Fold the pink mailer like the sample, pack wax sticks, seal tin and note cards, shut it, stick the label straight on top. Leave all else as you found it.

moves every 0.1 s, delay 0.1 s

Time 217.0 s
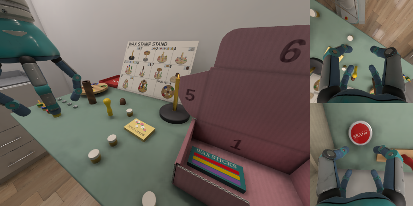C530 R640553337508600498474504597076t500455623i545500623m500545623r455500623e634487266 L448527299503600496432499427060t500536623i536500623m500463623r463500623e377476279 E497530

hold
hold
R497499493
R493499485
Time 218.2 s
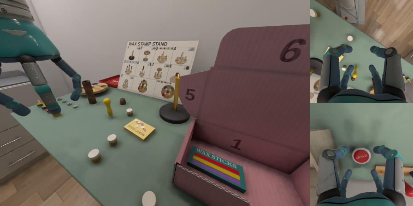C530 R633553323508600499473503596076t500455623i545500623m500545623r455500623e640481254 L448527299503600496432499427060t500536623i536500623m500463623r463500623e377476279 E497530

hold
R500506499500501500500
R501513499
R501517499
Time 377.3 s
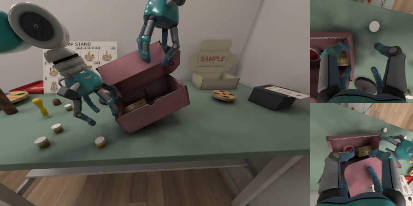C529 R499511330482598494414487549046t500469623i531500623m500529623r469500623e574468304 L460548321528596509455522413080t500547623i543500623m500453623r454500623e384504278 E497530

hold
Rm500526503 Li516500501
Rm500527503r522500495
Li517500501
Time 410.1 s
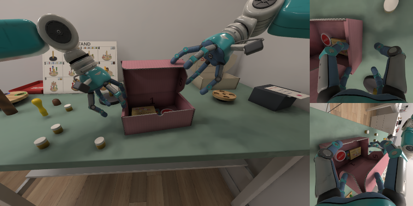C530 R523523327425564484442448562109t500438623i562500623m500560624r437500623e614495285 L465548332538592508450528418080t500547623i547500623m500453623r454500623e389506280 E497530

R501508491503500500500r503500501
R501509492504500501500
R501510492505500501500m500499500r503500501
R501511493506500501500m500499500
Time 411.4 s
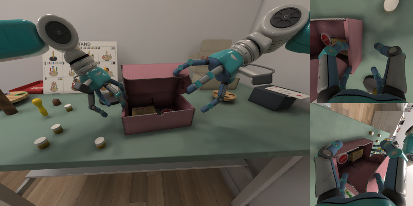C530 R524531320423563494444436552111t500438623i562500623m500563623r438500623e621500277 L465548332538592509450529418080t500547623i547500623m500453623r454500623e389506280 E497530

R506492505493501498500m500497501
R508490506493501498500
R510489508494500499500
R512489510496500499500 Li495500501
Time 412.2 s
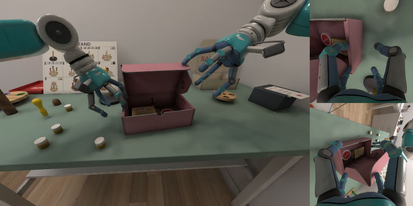C530 R532522326425565486442446561108t500438623i562500623m500560624r438500623e620495280 L465548332538592509450528418080t500547623i547500623m500453623r454500623e389506280 E497530

R501484516496500499500
R499484518496500499500
R497486520494500499500m500501500 Lm500507500
R496489521493500499500
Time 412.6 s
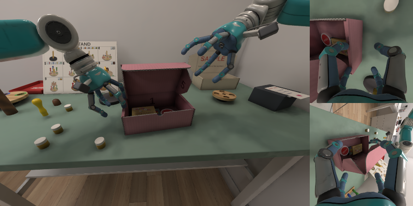C530 R532515333426565482441451564110t500438623i562500623m500562623r438500623e616491285 L465548332538592508450528418080t500547623i547500623m500453623r454500623e389506280 E497530

R496492522492500498500
R495495522492500498500
R495499521492500498500 Li495500500
R496505519494500499500
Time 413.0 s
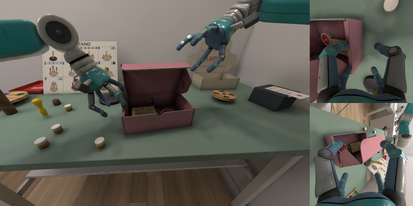C530 R530512342427563474440461570111t500438623i562500623m500562623r438500623e606488293 L465548332538592508450528418080t500547623i547500623m500453623r454500623e389506280 E497530

R497508517496500499500
R497508515496500499500
R498505511
Lm500508501
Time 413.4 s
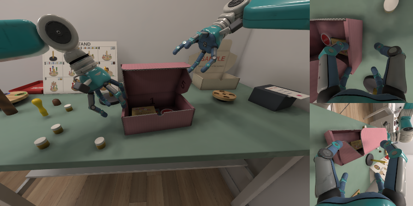C530 R529515349428562469440466572111t500438623i562500623m500562623r438500623e595488298 L465548332538592509450528418080t500547623i547500623m500453623r454500623e389506280 E497530

Li494500501
hold
hold
R500500492499501500500
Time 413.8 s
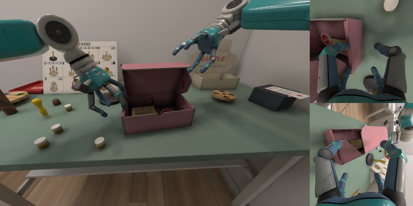C530 R529515349428562469440466572111t500438623i562500623m500562623r438500623e593488299 L465548332538592509450528418080t500547623i547500623m500453623r454500623e389506280 E497530

R500500482e522503491
R501501476500501500500
R500501475
R497503478501500501500
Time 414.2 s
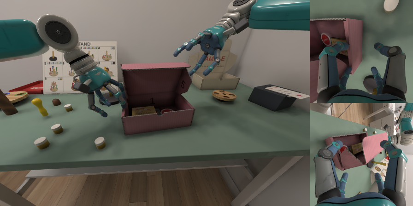C530 R529516341428563470441467573111t500438623i562500623m500562623r438500623e601489295 L465548332538592509450528418080t500547623i547500623m500453623r454500623e389506280 E497530

R494505483502500501500
R492506487503500501500
R491505490503500501500
R491504492502500501500 Li494500500m500509500
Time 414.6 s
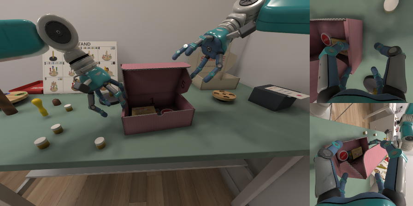C530 R526518334427563472441463572111t500438623i562500623m500562623r438500623e607492291 L465548332538592509450528418080t500547623i547500623m500453623r454500623e389506280 E497530

R492504494503500501500
R495505494505500501500
R497507493507500501500
R500509492508500502500
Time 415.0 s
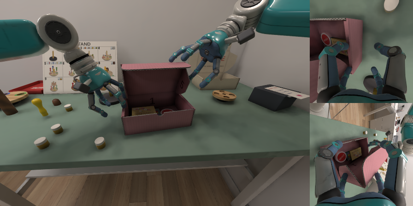C530 R523521331426564477442458570111t500438623i562500623m500562623r437500623e609494290 L465548332538592509450529418080t500547623i547500623m500454623r454500623e389506280 E497530

R501509491509499502500
R501510491509499502500
R501510492509500502500e513504489
R501509493508500502500r502500500e511502491
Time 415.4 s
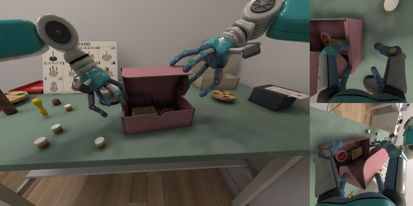C530 R523524327425565484442449563111t500438623i562500623m500563623r437500623e614496285 L465548332538592509450529418080t500547623i547500623m500454623r454500623e389506280 E497530

R502508494506500502500m500498500 Li493500501
R501505497504500501500
Rm500497501r503500501
hold
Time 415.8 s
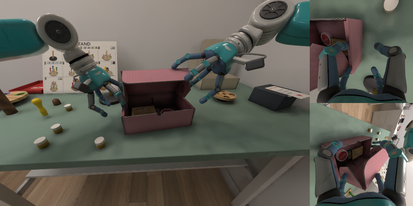C530 R524527325424564492444441558112t500438623i562500623m500564623r437500623e618497281 L465548332538592509450529418080t500547623i547500623m500454623r454500623e389506280 E497530

Lm500509501
Rm500496501r503500501
R499503499501499501500
R500506498504499501500
R500508497506500501500m500496501r503500501 Li493500500
R500509496506500501500r503500501
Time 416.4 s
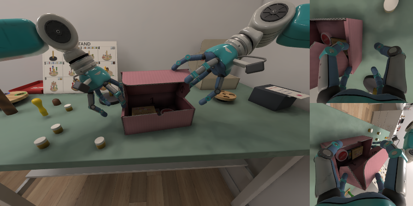C530 R524528325423564493444439555111t500438623i562500623m500563623r438500623e619498281 L465548332538592509450529418080t500547623i546500623m500454624r454500623e389506280 E497530

R501510496506499501500m500496501
R501510497506499501500 Lm500508500
R501508498506500501500
R500506498504500501500m500495501
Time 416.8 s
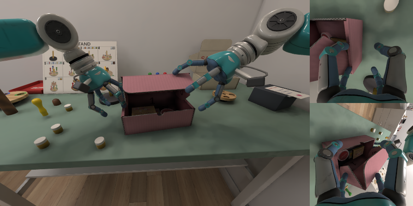C530 R524532323422563499445432548111t500438623i562500623m500563623r438500623e621500277 L465548332538592509450529418080t500547623i546500623m500454623r454500623e389506281 E497530

R500504500502500501500r502500500
R500502501
Li493500500
hold
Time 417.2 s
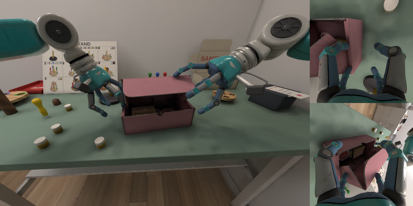C530 R525534322421562502446429545111t500438623i562500623m500563623r439500623e622502275 L465548332538592509450528418080t500547623i546500623m500454623r454500623e389506281 E497530

R500500501 L499510499
L497507499
Rr501500500 L495503498
Rm500494501 L493497498
L491491500
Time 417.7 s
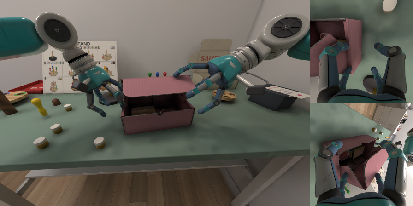C530 R525534322421561502446429545111t500438623i562500623m500563623r438500623e622502275 L464547331537593508450527418080t500547623i545500623m500454624r454500623e389505280 E497530

L490482505500500505500i500500499m500503500
L490475511501500509500i505500500m500496500
L491472515502499511500m500494500
L495471517502499511500
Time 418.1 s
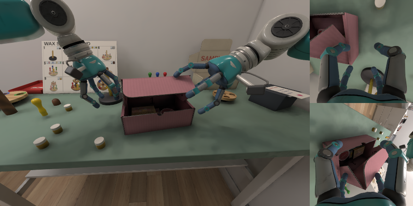C530 R525534322421562502446429545111t500438623i562500623m500562623r438500623e623502275 L459539334528596508448523418075t500547623i543500623m500458624r454500623e389500283 E497530

L508471520502500512500i502500500
Rr502500501 L522473521502500513500
L530477520502500512500m500499500
L532483518502499510500
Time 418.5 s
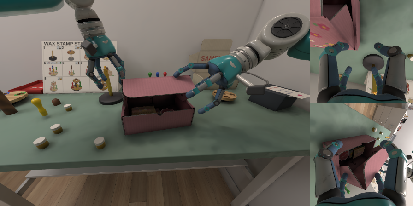C530 R525534322421562502446429545111t500438623i562500623m500562623r438500623e622501275 L464528343510599512445516418079t500547623i546500623m500455624r454500623e400489291 E497530

L535493514502499507500
L538502511502500505500
L539506510501500505500
L538506510501500505500
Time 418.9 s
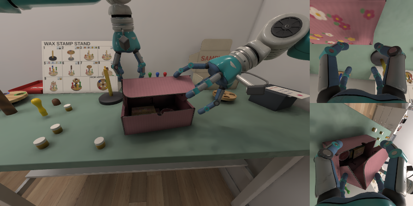C530 R525534322421562502446429545111t500438623i562500623m500562623r438500623e622501275 L478526349501599514444512418079t500547623i546500623m500454624r454500623e420483297 E497530

L532507506501500504500
L523507501501500502500
L512506496501500501500
L505506493
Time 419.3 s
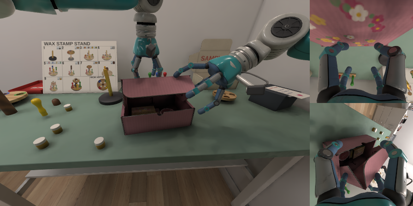C530 R525534322421562502446429545111t500438623i562500623m500562623r438500623e622501275 L491529351495599515444509418079t500547623i546500623m500454624r454500623e438482297 E497530

L502506492
L501504494
L500502496
Rm500496501
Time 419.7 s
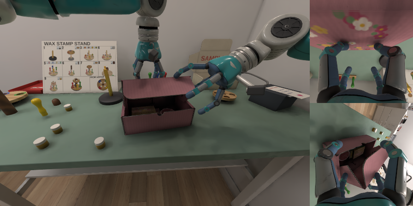C530 R525534322421562502445429545109t500438623i562500623m500560623r438500623e623502275 L493531349494599516444510418078t500546623i545500623m500454624r454500623e438484297 E497530

Rm500497501 Li501500500
Rm500498501
R500498501t500504500i496500500m500495500r505500500 Li502500500
R503496500t500512500i488500500m500489499r512500500
R506493499500501499500t500512500i488500500m500490499
R509489495500501498500i488500500m500489500r512500500 Lt500501501
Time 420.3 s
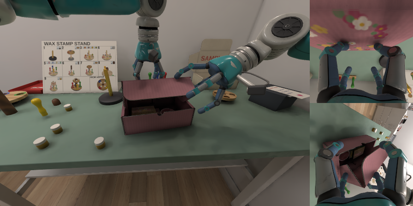C530 R525534322421562502445429545105t500440623i560500623m500558624r439500623e623501275 L493532348495599516444510418078t500546623i545500623m500454624r454500623e437484297 E497530

R511486492501501497500t500505500i488500500m500502500r512500500
R512484486503502494500t500503500i488500500m500505500r512500500 Li502500501
R511484481504503490500t500505500i490500500r512500500
R504486481505505487500t500507500i495500500r505500500
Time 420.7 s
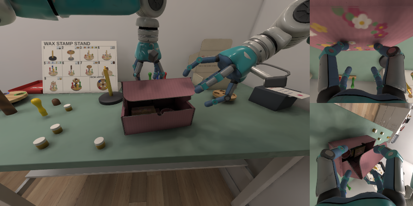C530 R530529318425566505443432545086t500452623i543500623m500552623r455500623e627495272 L493532348495599515444510418078t500546624i546500623m500454624r454500623e437484297 E497530

R497490486505505485500t500509500i496500500r505500500
R492493489506506485500t500503500i494500499m500493500r506500499 Li503500500
R489495491506506484500t500513497i477500493m500474497r523500493
R487495492506506484500t500504500i499500500m500493500r501500500 Lt500502499
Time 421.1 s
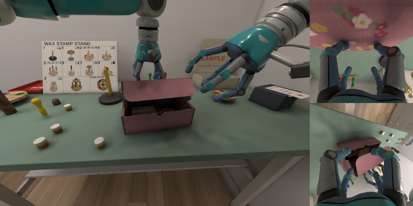C530 R530525313439578514434440545081t500460623i537500623m500554623r462500623e627486275 L493532348495599515444510418078t500546624i546500624m500454624r454500623e437484297 E497530

R486496494507506484500i506500501m500495500
R482497496507506484500t500501501i505500502m500495500r495500502
R477498498506506484500t500499500i506500501m500495500r495500501
R475499499506506484500
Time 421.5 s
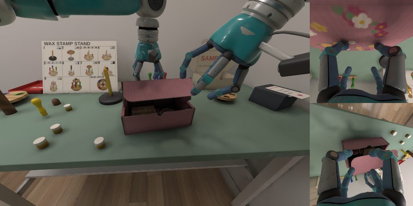C530 R525524311461588527425453546063t500465623i533500622m500542623r467500623e614482288 L493532348495599515444510418079t500547623i546500623m500454624r454500623e437484297 E497530

R476499499506506485500t500498500
R480501501506506487500 Lt500500501
R484504502505504490500 Lt500499500i503500499
R491508504502502494500
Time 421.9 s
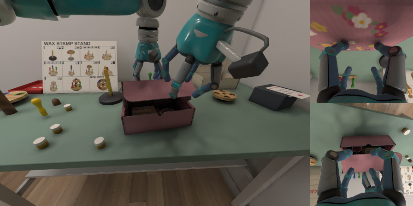C530 R514524311488592538420468550059t500464623i536500623m500537623r464500623e593479299 L493532348495599515444510418080t500547623i546500623m500454624r454500623e437484297 E497530

R497509505
R500505504
R500501501
Li502500501
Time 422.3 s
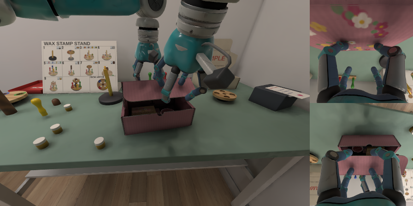C530 R512528314493591540419472551059t500464623i536500623m500537623r464500623e587480301 L493532348495599515444510418079t500546623i547500622m500454624r454500623e437484297 E497530

Li502500501
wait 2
R500499498
R500498497
hold
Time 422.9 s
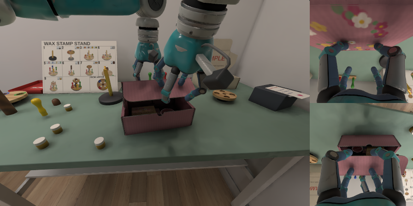C530 R512528314493591540419472551059t500464623i536500623m500537623r464500623e587480301 L493532348495599515444510418079t500546623i547500623m500454624r454500623e437484297 E497530

hold
hold
R500504499501499501500 L502498498502501498500
R501508498503499501500 L503498497502501497500
R501507498504500501500 L502498497502501498500
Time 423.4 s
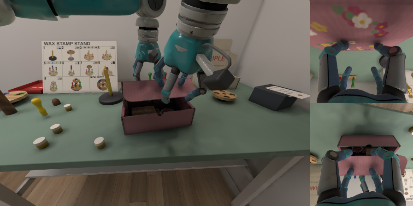C530 R512528313492591541419471551059t500464623i536500623m500537623r464500623e587481301 L493532348496599516443511418079t500546623i547500623m500454624r454500623e436485297 E497530

R500504499504500501500 L501498498i501500500
R500506500506500501500r499500500 L500499499500500500500
R500508501509500502500 L500499499
R500509501511500503500
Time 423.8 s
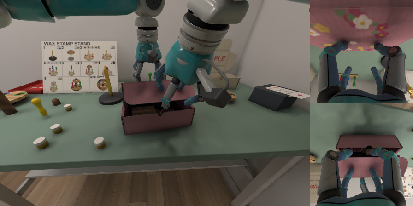C530 R512532314491588547419466548059t500464623i536500623m500537623r464500623e588483301 L494532348498598518443513419078t500546623i547500623m500454624r454500623e435485297 E497530

R500509502512500503500e499507499 L501499498i499500500
R499508502512500502500r499500501 L500500498
R499508503512500502500 L500500498
R499508502511500503500r498500501 L500501498
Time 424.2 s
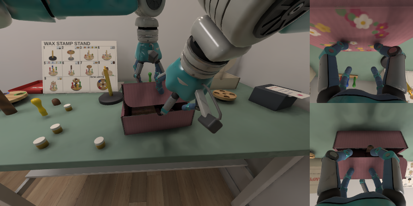C530 R512535315489578562420456541059t500464623i536500623m500537623r464500623e587486300 L494532347498598517443513419078t500546623i547500623m500454624r454500623e435485297 E497530

R499508502511500503500 L500501498
R499507503511500503500 L500501498t500501501
R499506503509500502500 L500501498
R499503502505500501500
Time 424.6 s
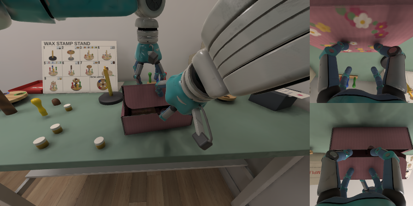C530 R512539316486565575422446532059t500464623i536500623m500537623r464500623e586492299 L494532347498598517443513419078t500545623i546500623m500454624r454500623e435486297 E497530

R499501501 Lt500502500
hold
Li501500500
R500499501500500500500 Lt500503500
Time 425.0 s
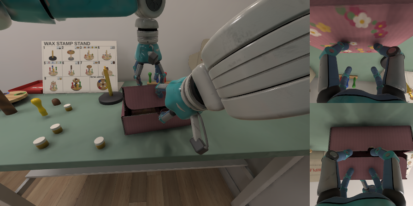C530 R511540317486561578423444530059t500464623i536500623m500537623r463500623e586494299 L494533347498598517443513419078t500545623i546500623m500454624r454500623e434486297 E497530

R500501502501499500500 L500501498
R500504503502499500500 L500502497500499500500e498499500
R500505502502499500500 L500502497i502500500
R500505501502500501500m500500501r499500501 L501503497t500504500
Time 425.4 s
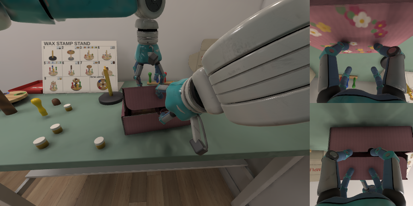C530 R512541317485560578423443529059t500464623i536500623m500536623r464500623e586494299 L494533346498598517443513419078t500545623i545500623m500454624r454500623e434485297 E497530

R500506500 L501503496
R500506499501500500500 L501503496
R500507499501500500500 L501504496
R500507498501500500500r499500500 L501504495t500504500i503500500
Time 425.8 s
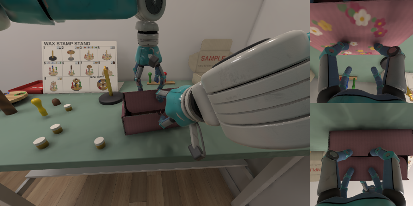C530 R512544317484557580423442527058t500464623i536500623m500536623r464500624e586497298 L494534346498598517444513418078t500546623i545500623m500454624r454500623e434486297 E497530

R500507498501500500500m500501500 L501505495
R500505498501500500500 L501504496
R500502499m500502500 L500503497
hold
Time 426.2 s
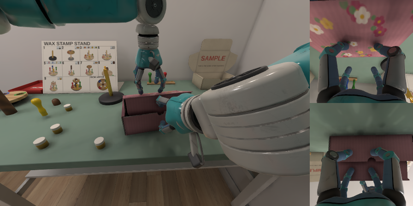C530 R512547316484556581423441525058t500464623i536500623m500535623r464500623e586500297 L494536345498598517444513418078t500546623i546500623m500454624r454500623e434487297 E497530

Lt500505500
Li503500500
R500498500m500503500
R500497498 L500502497500499500500i504500500
R502495495499500500500e500495502 L500503497t500505501
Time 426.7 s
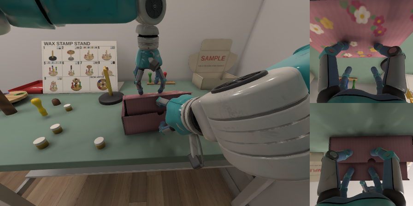C530 R512548316484556581423441525058t500464623i536500623m500535623r464500623e585500297 L494536345498598517444513418078t500546623i546500623m500454624r454500623e434487297 E497530

R505490493494500499500m500503501r498500499 L500504496501499500500
R508484493488500497500 L500505496
R511481496485498497500m500499500r500500499 L500506497t500504500i499500500
R514482499484496499500r501500500 L500507497i498500500
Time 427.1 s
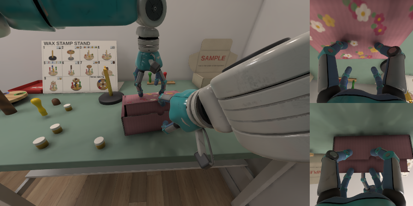C530 R514544313485563576422445531061t500464623i536500623m500538623r463500623e587496298 L494538344497598518445513418080t500547624i549500623m500454624r454500623e433488297 E497530

R516483502483496500500 L500508496i497500500
R516484503483496500500 L500507496t500503500i498500500
R514485502485496500500 L500507497
R511487502488497501500 L500506498
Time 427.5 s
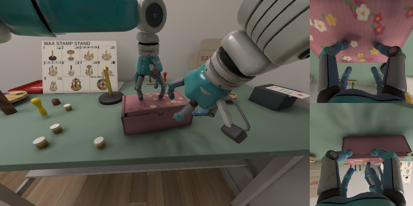C530 R519538313482578560420453538059t500464623i536500623m500537623r463500623e600484296 L494540343497598518445513418080t500548623i547500623m500454624r454500623e433490296 E497530

R507492501493498501500
L500501499t500502500
hold
hold
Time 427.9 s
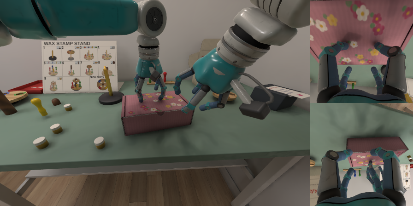C530 R523534314479586547420458542059t500464623i536500623m500537623r464500623e606479293 L494542343497598518445513418080t500548623i547500623m500454624r454500623e433491296 E497530

L500502499t500501500
L500504499
L500505499
L500504499
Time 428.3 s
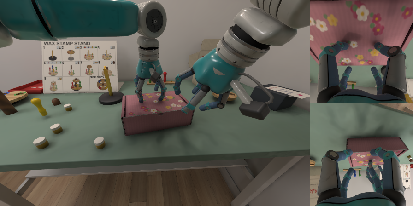C530 R523535314479586547420458542059t500464623i536500623m500537623r464500623e606479293 L494543343497598517445513418080t500547623i547500623m500454624r454500623e433491296 E497530

L500505499
hold
Lt500500501
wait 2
R505499500500498497500t500508500i495500500m500492500r508500500 L500498499
R511499501500495494500t500510500m500490500r510500500 L500491499t500500501i500500501
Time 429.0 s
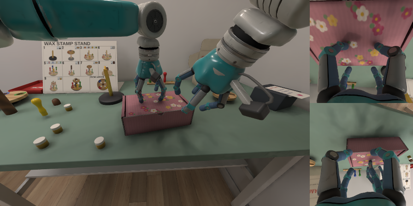C530 R523535314479586547420458542059t500464623i536500623m500537623r464500623e606480294 L494543343497599517445513418079t500547623i546500623m500454624r454500623e433491296 E497530

R518498502500491491500t500504500i495500500m500495500r504500500 L500479500501501499500
R522498502500488488500t500503500i495500500m500495500r504500500 L499472499500502500500t500499500
R524498502501487487500i495500500e512482493 L496477498500507500500t500499499
R524498503501487487500t500501500i499500500m500498500r501500500e512483493 L494486498499512500500i500500499
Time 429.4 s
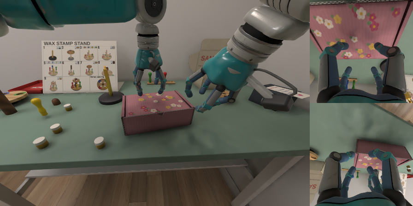C530 R530534315485588544410469531044t500471623i531500623m500529623r471500623e610475291 L494536342498599517444513418079t500547624i547500624m500454624r454500623e432488297 E497530

R524498503500487487500t500506498i491500497m500491497r509500497e510485492 L492492497499516501500
R525499503500487487500t500501500i498500500m500499500r501500500 L491495497499517501500
R525498503500487487500t500504499i493500498m500493498r506500498 L491496496498518501500
R524498502500487487500t500498501i502500501m500503501r497500501 L491495497498518501500
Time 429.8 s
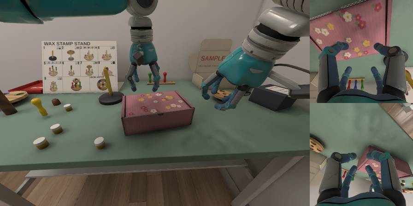C530 R543535316495591542401490510035t500475622i525500622m500524622r476500622e615468288 L490532341500599515425510435079t500546623i546500623m500454624r454500623e428486297 E497530

R524498503501487487500i502500501r498500501 L491496497498518501500
R524498503501488487500 L491496496498518501500
R524498502501488487500 L492496496498518501500
R525498502500487487500 L491496497499517501500
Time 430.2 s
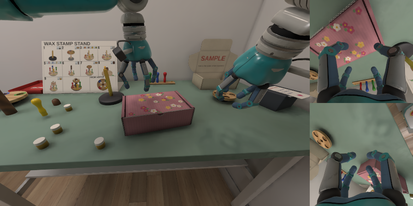C530 R554534317505591542401509491038t500474623i526500623m500526623r474500623e619464284 L486531340502599512410507458079t500546623i547500623m500454624r454500623e423486297 E497530

R524498503500487487500 L491496496499517501500
R524499503501487487500 L491495496498518502500
R524499502501487487500 L491495497498518502500
R525498502500487487500 L492496497498518501500
